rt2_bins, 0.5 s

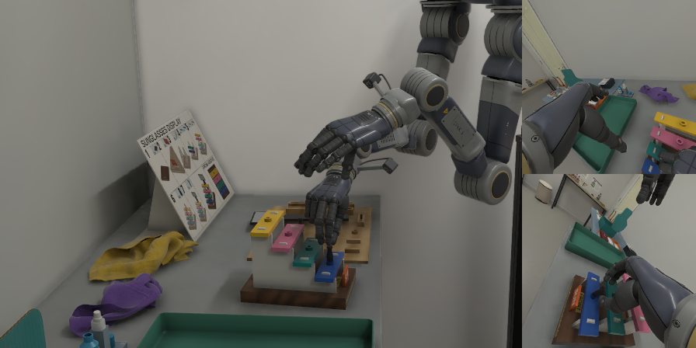R 482 234 919, 20 27 -94, 51 79 34, 30, tips 15 25 125, 24 69 125, 7 70 126, -10 40 66, -21 39 59. L 512 353 1099, 46 -15 -87, -80 -49 -34, 96, tips 15 12 123, 21 -106 124, 4 -106 125, -13 -107 122, -28 -104 102. Base. Camera 751 1622 1438, -9 -96 -26, -99 11 -4

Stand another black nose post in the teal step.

0 113 48 133 131 129 107 173 128 128 128 128 128 128 128 128 128 128 128 128 128 128 128 128 128 128 128 128 128 0 128 128 128 128 128 128 128 128 128 128 128 128 128 128 128 128 128 128
